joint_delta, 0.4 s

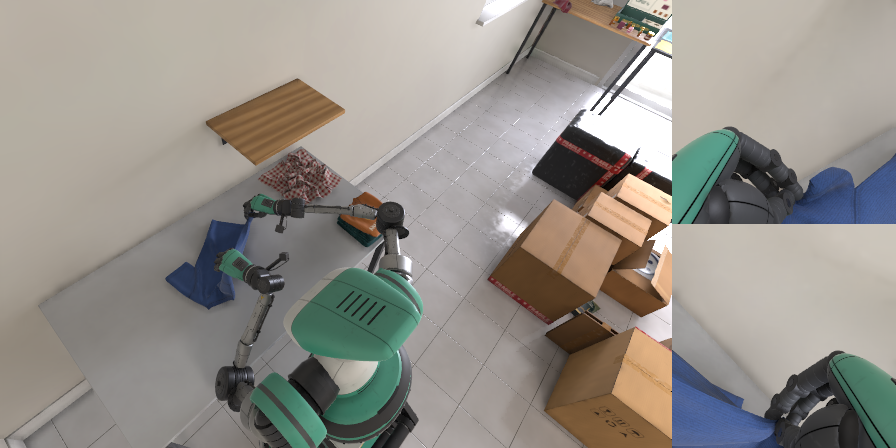R joints 104 57 -99 94 54 -19 39, 698 -177 124, 44 22 -87, 78 38 50, 0, tips 13 49 120, 25 54 125, 4 58 126, -13 50 122, -28 52 109. L joints 51 6 -45 123 -26 -101 43, 549 28 200, 55 9 -83, -82 -14 -56, 0, tips 17 -53 119, 25 -55 125, 4 -55 124, -13 -51 122, -27 -52 109. Torso joints 163. Base. Camera -11 283 1225, 33 -49 -80, -73 -67 11

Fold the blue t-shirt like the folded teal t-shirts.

R503498478489539482468500t505522488i495483492m501489495r500500500l500500500 L482475492484513480503500t503483490i495517492m500507497l500500500 B500500500
